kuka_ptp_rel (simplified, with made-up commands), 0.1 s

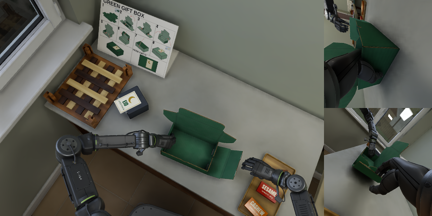R joints 68 79 -78 100 145 -55 -81, 460 -274 113, 10 39 -91, 22 89 40, 36, tips 13 15 105, 18 64 106, 4 64 105, -10 64 103, -24 65 92. L joints 84 52 -108 113 62 -24 -32, 508 103 23, 57 -2 -82, 7 100 3, 4, tips 10 -31 103, 17 -48 104, 3 -48 104, -10 -49 101, -23 -48 92. Torso joints 611. Base. Camera 154 18 1316, 36 12 -93, 31 -95 0

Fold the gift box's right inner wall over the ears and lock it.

R: PTP_REL {A1 -0.48, A2 -1.60, A3 -1.29, A4 -1.52, A5 3.13, A6 -0.01, A7 -3.70}
R: GRIP(36.7)
L: PTP_REL {A1 0.65, A2 -0.05, A3 -0.59, A4 0.12, A5 -0.01, A6 0.18, A7 0.36}
L: GRIP(0.0)
SET_torso({t1 -1.1})
